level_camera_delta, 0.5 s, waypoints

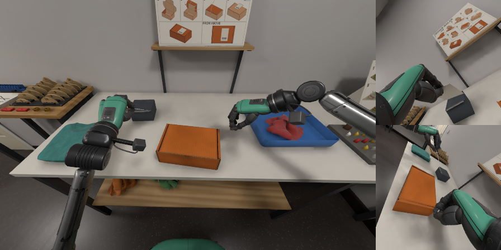R 176 327 333, -15 99 7, -86 -17 47, 0, tips 15 44 124, 21 54 125, 4 50 125, -13 51 122, -27 53 109. L -202 267 372, 0 57 82, 0 82 -57, 0, tips 14 -40 124, 20 -49 125, 4 -52 124, -12 -46 121, -28 -49 110. Base. Head 0 35. Camera 472, 0 69 73, 100 0 0

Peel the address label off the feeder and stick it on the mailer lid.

R496500501t501504499i500498499m500498499r500500500l500500500 L618513500509508500500t503481492i500509496m500504498r500500500l500499500 B500500500 E500500
